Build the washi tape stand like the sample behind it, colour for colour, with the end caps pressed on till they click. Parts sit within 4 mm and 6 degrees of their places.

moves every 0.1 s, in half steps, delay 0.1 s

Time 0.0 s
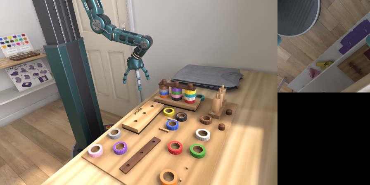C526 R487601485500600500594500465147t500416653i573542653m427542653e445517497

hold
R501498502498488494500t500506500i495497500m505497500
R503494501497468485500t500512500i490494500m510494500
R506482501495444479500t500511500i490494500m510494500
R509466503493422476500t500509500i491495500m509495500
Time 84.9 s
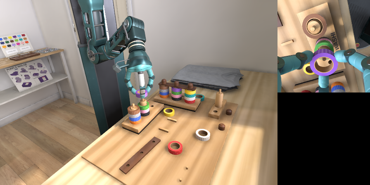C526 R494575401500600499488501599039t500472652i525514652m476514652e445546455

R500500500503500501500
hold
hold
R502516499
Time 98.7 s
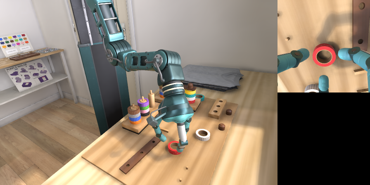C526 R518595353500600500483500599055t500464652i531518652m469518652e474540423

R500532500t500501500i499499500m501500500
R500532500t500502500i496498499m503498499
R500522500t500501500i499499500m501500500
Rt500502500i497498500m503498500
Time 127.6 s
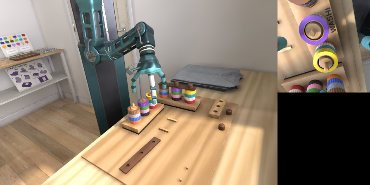C526 R503580409500600500490500599129t500428653i563536653m436537653e446546452

R484478405500514500500t500505500i490495500m509495500
R483480400498516501500t500505500i489494500m510494500
R484482397498516501500t500507500i489494500m510494500
R483492400497514499500t500508500i490494500m510494500
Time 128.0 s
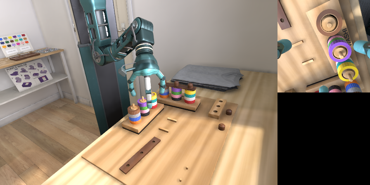C526 R499575388500600500501500600106t500435652i551529652m448530653e458547445

R485518406497514499500t500508500i489494500m510494500
R485544414498514501500t500508500i489494496m510494498
R487560420498512501500t500508500i490494492m510494494
R487568424499512498500t500508500i490494487m510494489
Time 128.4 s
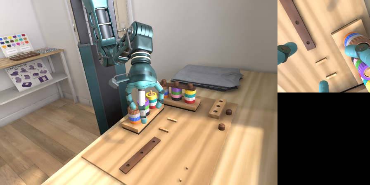C526 R495581368500600500511500599079t500445652i537522650m460523651e463545436

R490572427499512498500t500510498m511494486
R490568432498510501500t500512493i496498493m504498493
R491554448498508501500t500511490i497498496m503498495
R495538465497506499500t500511487i498499498
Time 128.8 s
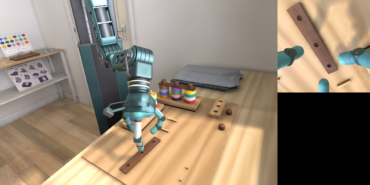C526 R493595352500600501519499598055t500459648i529517638m471517639e466543427

R500518486t500508495i497498498m503498497
R501506497t500498503i500500499m500500499
Rt500499501
Rt500502496i500500501m501500500
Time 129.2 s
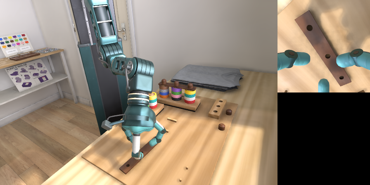C526 R492599349500600500521500598048t500465643i527515636m473515636e466543425

R501504502t500500498i500500501m500500501
R501520502t500502496
R499532503t500501498m499500500
R501530502t500502498
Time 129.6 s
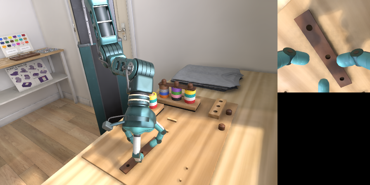C526 R492602349500600500521500598047t500467638i527516637m473516637e466543426

R500522500t500501499
R500514500
R500510500
hold
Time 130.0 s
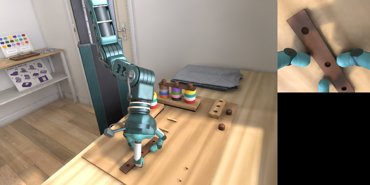C526 R492606349500600500521500598046t500468637i527516637m473516636e466543426

hold
Ri499499500m501500500
Rt500506500i495497500m506497500
Rt500510500m509495500
Rt500506500i495497500m504498500
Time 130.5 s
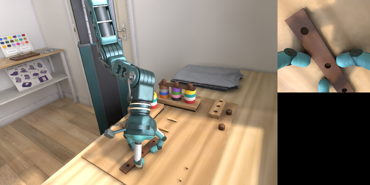C526 R492606350500600500521500598040t500472636i525514637m475514636e466543426

Rt500499500i499500499m504497500
Rt500499499i496497498m502499499
Rt500502498i493496496m504498497
Rm505497496
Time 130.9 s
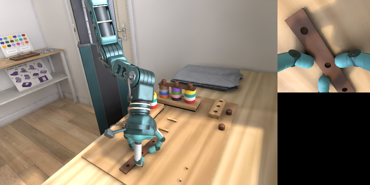C526 R492606350500600500521500598035t500474636i524514637m479512636e466543426

hold
hold
R500480500
R499460506
R502448528500498500500m503498498
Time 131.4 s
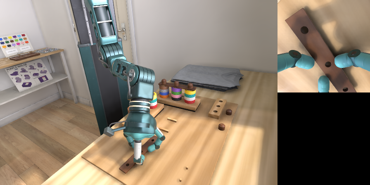C526 R492602350500600499521501598034t500475636i524514637m480512635e466543426

R503442551500496500500
R505438569500494500500
R505440576501494502500
R506440580501494502500
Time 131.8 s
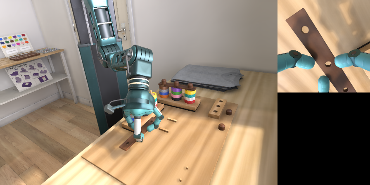C526 R493589364500600499518501598034t500475636i524514637m480512635e462546436

R504440582503494501500
R505448586503494501500
R507460592502494499500
R507476596502494499500
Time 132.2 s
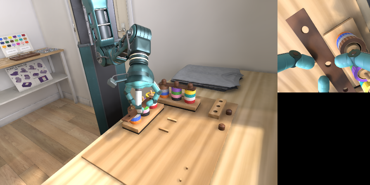C526 R495578382500600499513501599034t500475636i524514637m480512635e457547446

R507490592503494501500
R505506572501494502500
R504518548
R502514525502498499500
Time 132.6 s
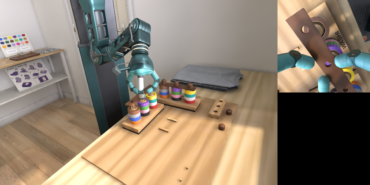C526 R496578398500600499509501600034t500475636i524514637m480512635e449547452

R502506506
hold
hold
R503502501502502511500
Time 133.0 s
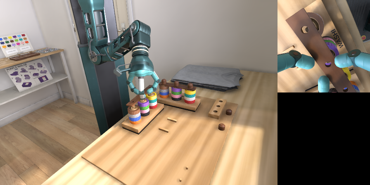C526 R496579399500600500509500600034t500475636i524514637m480512635e448546453

R506504501503504519500
hold
R503502501501502504500
R500500500
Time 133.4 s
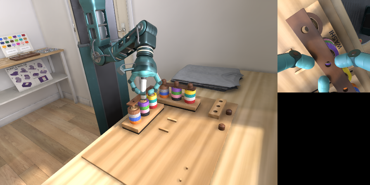C526 R497579399491600501511500599034t500475636i524514637m480512635e452547450

hold
hold
hold
R500502500
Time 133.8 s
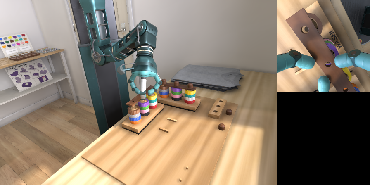C526 R497579399491600501511500599034t500475636i524514637m480512635e452547450

R500504500
R500506500
R500510500
R500510500
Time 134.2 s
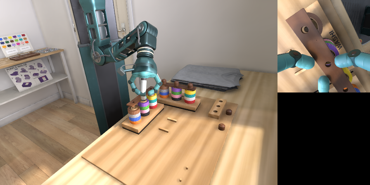C526 R497581399491600501511500599034t500475636i524514637m480512635e452547450

R500510500
R500510500
R501510502
R500510500
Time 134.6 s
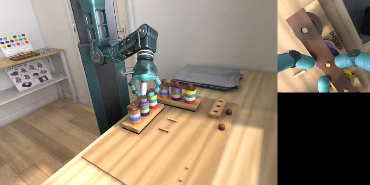C526 R497583399491600501511500599034t500475636i524514637m480512635e451547450

R500512500
R500508500t500501499i494496497m502499499
R500504500t500498500i497498498m499501500
Rt500495501i501501499m495503501
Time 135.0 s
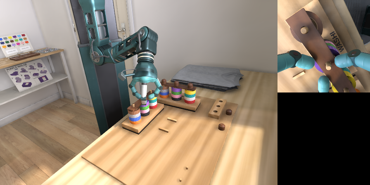C526 R497585399491600501511500599034t500475635i524514637m480512635e451547451

Rt500494501i502501499m493504501
Ri503502500m494504501
Rm497502501
hold
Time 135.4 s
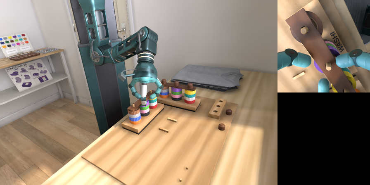C526 R497585399491600501511500599045t500469636i527515636m473516636e451547451

hold
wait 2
R502476499499498491500t500503500i496498500m504497500
R509458496498496482500
R535468488498492487500t500504500i496498500m504498500
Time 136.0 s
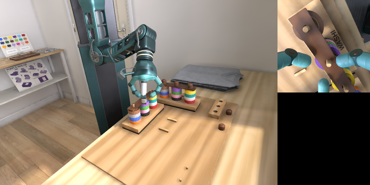C526 R498580399498600500510500600040t500471636i524514636m476514637e450547451

R564490476499484496500t500502499i499499499m501499499
R587512468500478500500t500503499i496498498m504498498
R596526464500476500500t500499500i499500500m501500500
R597532466500476500500t500501500i497498499m503498499
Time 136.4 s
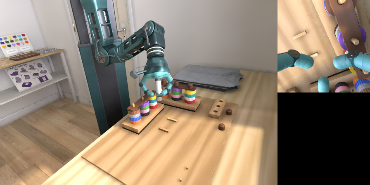C526 R515582393499600500495500600033t500474636i521512635m479512635e462546444

R597532466499476498500t500501501i501500501m499500501
R597532466499476498500t500502500i499499500m502499500
R597532466501474497500t500501500i501501501m499501501
R597532466501474497500
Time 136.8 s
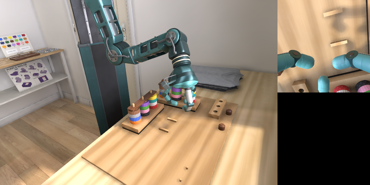C526 R536589385499600500476499597032t500475636i521512636m480512636e476543435

R596534464499476498500
R596532464499476498500
R593530466499476498500
R576524473499480498500
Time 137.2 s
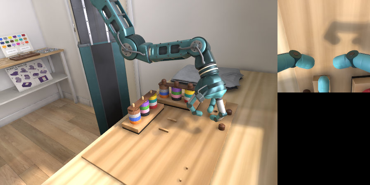C526 R557596377499600500459499591033t500475636i522512636m478512636e493534426

R553518481499486498500
R527510489
R508502497
R500500500
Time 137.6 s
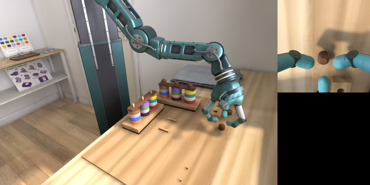C526 R564598374499600500453500588033t500475636i522512636m478512636e500529422

hold
R500504500
R500518500
R500532500
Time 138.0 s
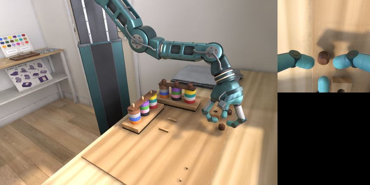C526 R564600374499600500453500589033t500475636i522512636m478512636e500529422

R499532498t500502500i497498499m503498499
R499522498t500501500i499499500m501499500
R498512501501500497500t500502500i497499499m503498499
Rt500500501i501500501m499500501
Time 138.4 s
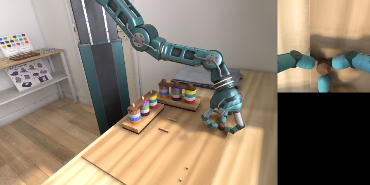C526 R564605374500600500453500588029t500476636i520512636m480511636e501528422

R500500500
Rt500502501i498499501m502499501
Rt500508500i493496500m507496500
Rt500506500i495497500m505497500
Rt500504497i494497496m506496496
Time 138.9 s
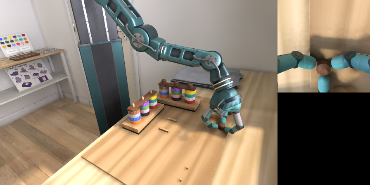C526 R564605374500600500453500588021t500481637i517510637m484509637e501528422

Rt500509493i487493490m513493490
Rt500514489i481489483m519489483
Rt500514491i481489485
Rm519489485
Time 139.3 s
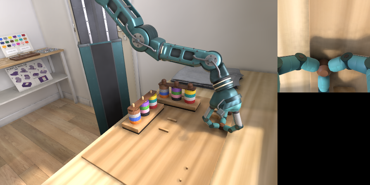C526 R564605374500600500453500588016t500484635i515508635m486508635e501528422

hold
hold
Rm519489484
R498498501
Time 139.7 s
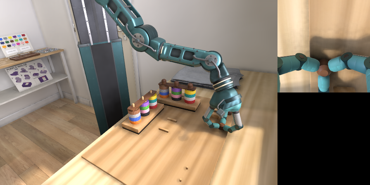C526 R564605374500600500453500588016t500484635i515508635m486508636e501528422

R486484507500502500500
R471470517500504500500
R448462533498508501500
R428460547501510502500
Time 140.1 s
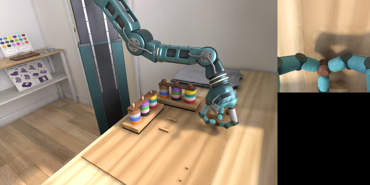C526 R558600378500600499456501590016t500484635i515508635m486508636e492535427

R419462552501510502500
R418462550501512502500
R418462550501514502500
R419462552501512502500
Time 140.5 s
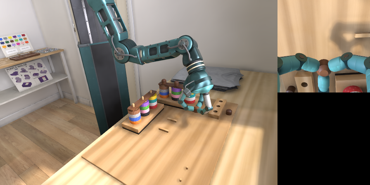C526 R540591390500600500465500594016t500484635i515508635m486508636e476543437

R418462550501512502500
R418462550501512502500
R417464552501512502500
R418464550501512502500
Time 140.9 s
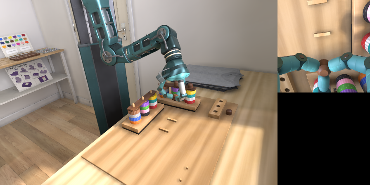C526 R522583401500600500473500596016t500484635i515508635m486508636e461547445

R420462549501512502500
R423464547501512502500
R439472539501510502500
R456480527501508502500
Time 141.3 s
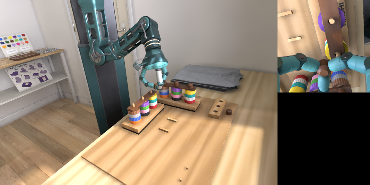C526 R506575411501600500481500598016t500484635i515508635m486508636e448547451

R478490515
hold
hold
hold
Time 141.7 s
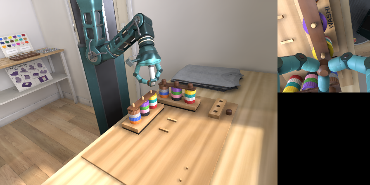C526 R503574413500600500483500598016t500484635i515508635m486508636e446546452

hold
R500512500502500499500
R500524500503500498500
R499526498
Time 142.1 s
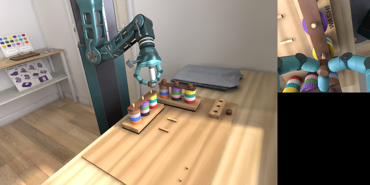C526 R504577413501600502483499598016t500484635i515508635m486508636e445546452

R500520500
R500510500
hold
hold
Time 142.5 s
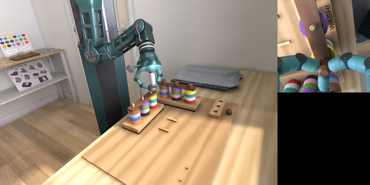C526 R503579413501600502483498598016t500484635i515508635m486508636e443546453

R500500500
R500502500
R501506502
R501508502
R500510500
R500512500
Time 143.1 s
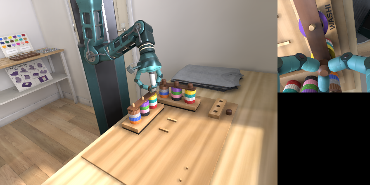C526 R504581413501600502483498598016t500484635i515508635m486508636e443546453

R500512500
R500512500
R500512500
R500514500
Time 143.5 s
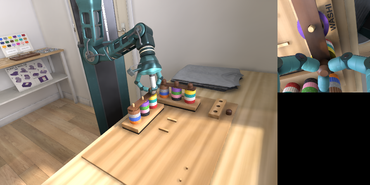C526 R504583413501600502483499598016t500484635i515508635m486508635e442546453

R500518500
R500522500
R502502499500500500500
R500500500501500502500
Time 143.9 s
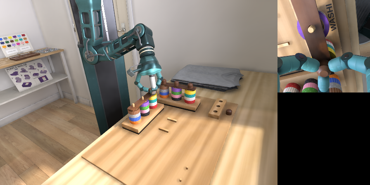C526 R504583413502600501483499598016t500484635i515508635m486508635e442546453

hold
R500502500
hold
hold
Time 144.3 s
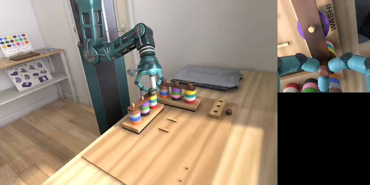C526 R504583413501600501483499598016t500484635i515508635m486508635e442546453

Rt500512491i483490486m517490485
R500502500t500506496i491495494m509495494
Rt500499500i499500500m501500500
Ri501500500m499500500
Rt500498500i501501500m498501500
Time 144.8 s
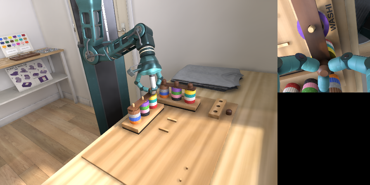C526 R504583413501600501483499598018t500482635i516509635m485509636e442546453

Rt500498500i502501500m498501500
Rt500496500i503502500m497502500
Rt500495500i505503500m495503500
Rt500496501i504502501
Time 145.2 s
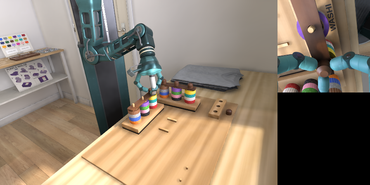C526 R504583413501600502483499598026t500478635i519511635m482511636e442546453

Rm497502501
Rt500499501
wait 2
R505482504
R516466509498496501500
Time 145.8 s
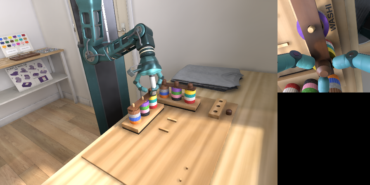C526 R504583413501600502483499598032t500476636i521512636m479512636e443546453

R541464521497490502500
R564468534499486503500
R574472542501484502500
R575474543500482500500
